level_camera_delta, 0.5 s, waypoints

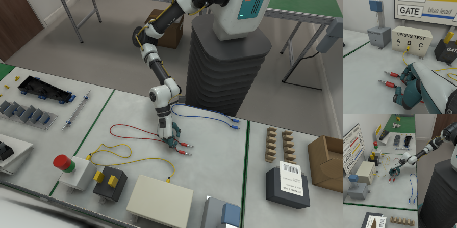R 29 753 360, 49 86 -15, -29 0 -96, 10, tips 18 30 106, 18 65 107, 6 44 74, -10 40 66, -22 39 59. Base. Camera 1587, 0 83 56, 100 0 0

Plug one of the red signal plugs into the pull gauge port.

R526525495502499508500t500500500i500500500m500500500r500500500l500500500 B500500500
